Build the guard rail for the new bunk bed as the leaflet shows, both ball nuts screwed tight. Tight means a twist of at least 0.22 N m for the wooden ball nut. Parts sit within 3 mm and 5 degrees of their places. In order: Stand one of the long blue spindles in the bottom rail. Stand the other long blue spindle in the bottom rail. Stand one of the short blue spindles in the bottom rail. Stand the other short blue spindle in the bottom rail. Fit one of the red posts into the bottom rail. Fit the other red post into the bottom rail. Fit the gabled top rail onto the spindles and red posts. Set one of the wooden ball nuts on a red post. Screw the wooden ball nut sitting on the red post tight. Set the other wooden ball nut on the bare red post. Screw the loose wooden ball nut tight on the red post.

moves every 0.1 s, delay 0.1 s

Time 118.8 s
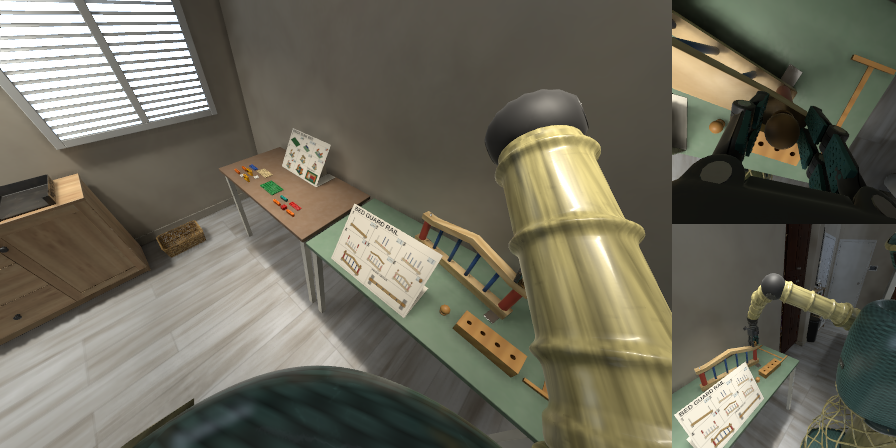C543 R661664353500600500570500429047e569530333

R500499500500454500500
R500499500500446500500
R499499501500442500500
R499499500500442500500
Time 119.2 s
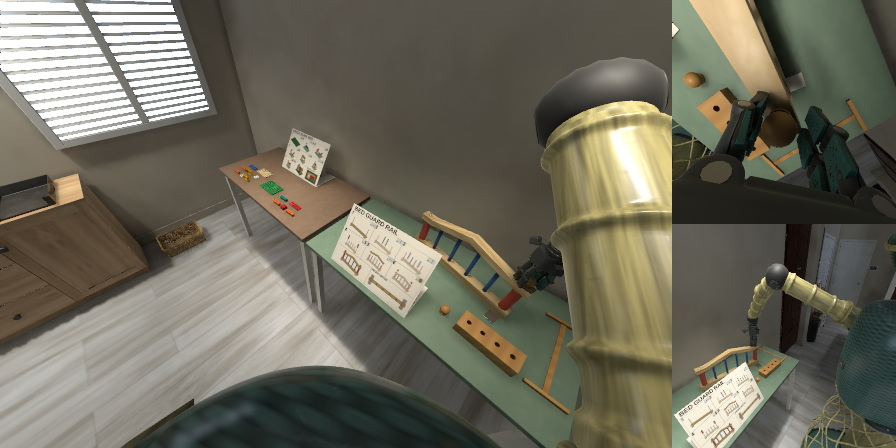C543 R660664353500600500600500491047e579520327

R500499499500442500500
R500499499500442501500
R500499500499442500500
R500499500500442500500
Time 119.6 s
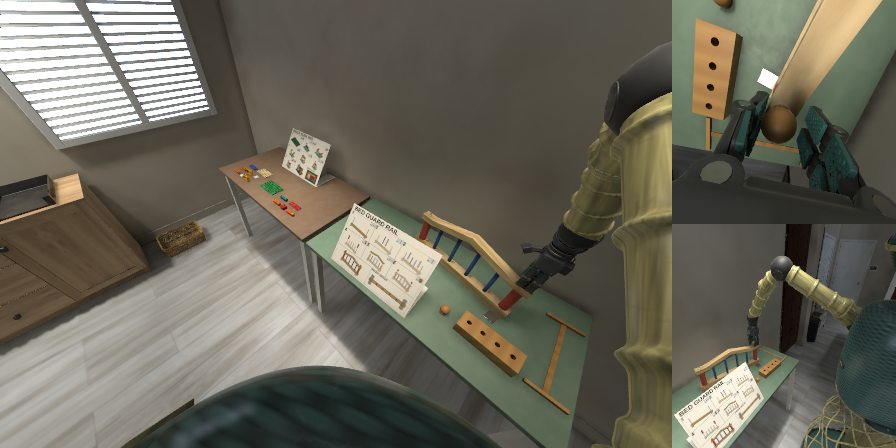C543 R660663353499600500570501572047e592512319

R500500500500442500500
R501500499500442500500
R501499499500442500500
R500499500500442500500
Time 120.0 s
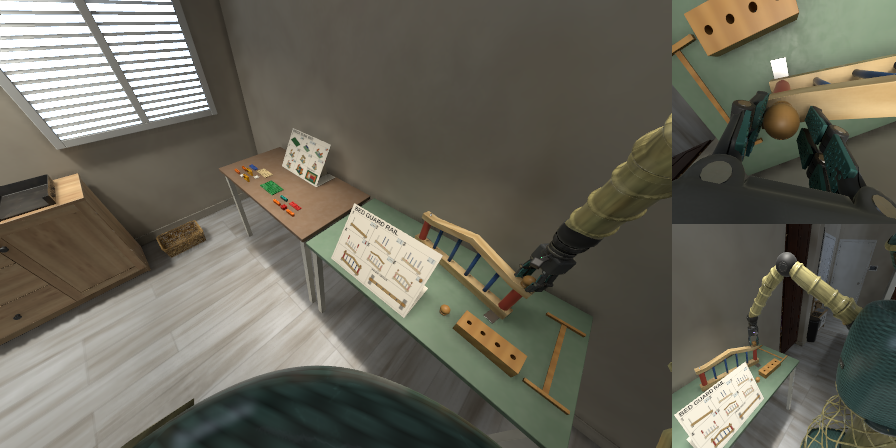C543 R660663353500600500489500599047e605508309

R499499500499442500500
R499500500499442500500
R500500499500442500500
R500500499500442501500
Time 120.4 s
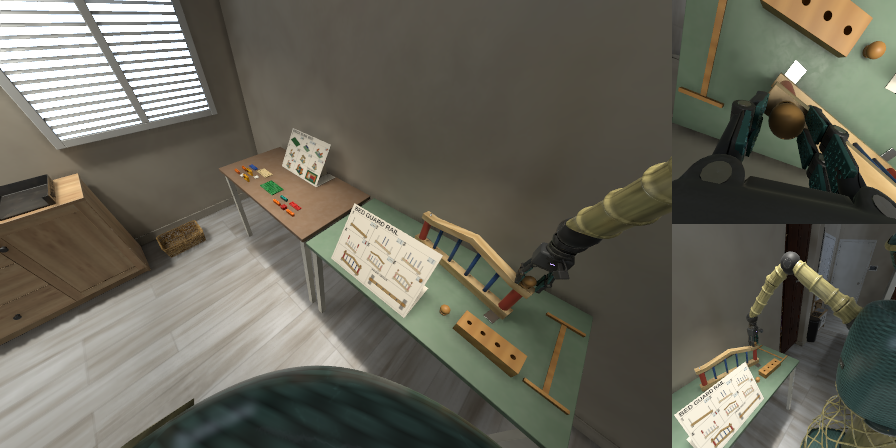C543 R660663353500600499416501554047e617507299

R500500499500442501500
R500500500500442500500
R500499500500442500500
R500499500500442500500
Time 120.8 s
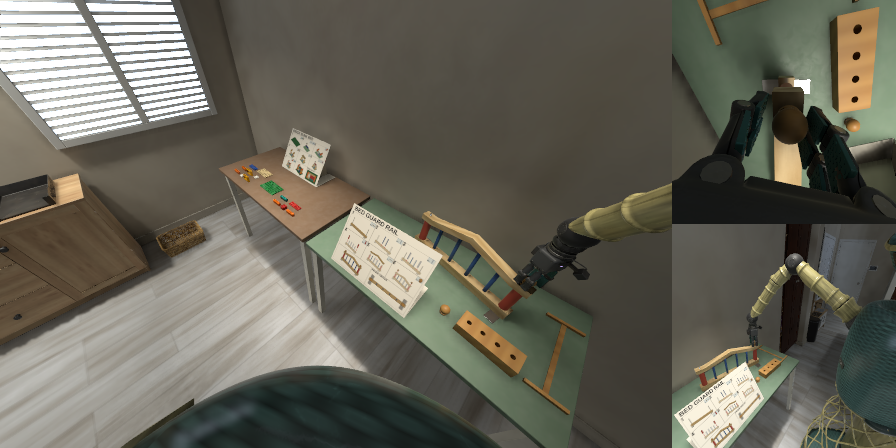C543 R660663353500600499405499470047e630509289

R501500499500442500500
R500501499500442500500
R500500499500442500500
R499500500500442501500
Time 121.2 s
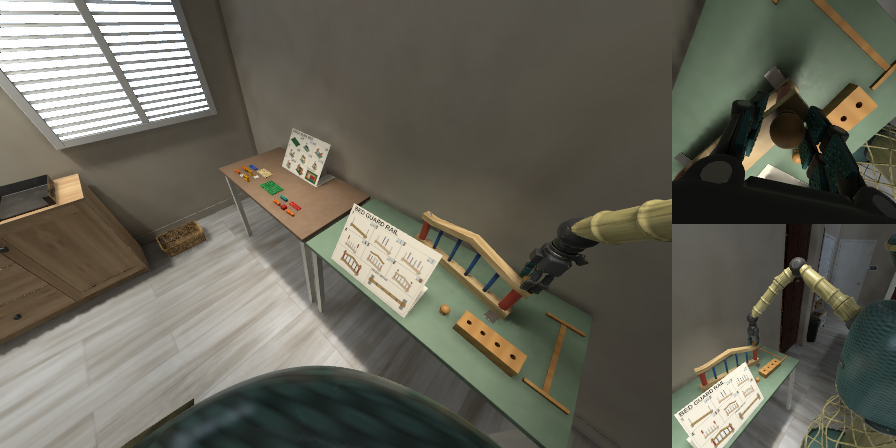C543 R660663353500600499462499407047e642513278

R499500500500447501460
R500500500500468500460
R499500500500489500460
R499500500500499500464
